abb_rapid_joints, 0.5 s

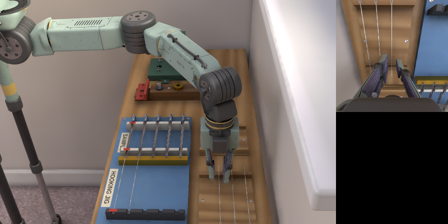R joints 4 94 89 63 -93 -93 29, 752 -380 38, -1 0 -100, -99 11 1, 20. Torso joints 588. Camera 645 -1151 785, 0 81 -59, 100 -4 -6
MoveAbsJ [4.3,93.5,89.1,62.8,-93.0,-92.6,29.2], vmax, fine, tool0;
g_MoveTo 20.0;
Set_torso [588.0];

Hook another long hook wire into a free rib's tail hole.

MoveAbsJ [4.5,92.7,89.5,62.9,-92.1,-91.8,29.0], vmax, fine, tool0;
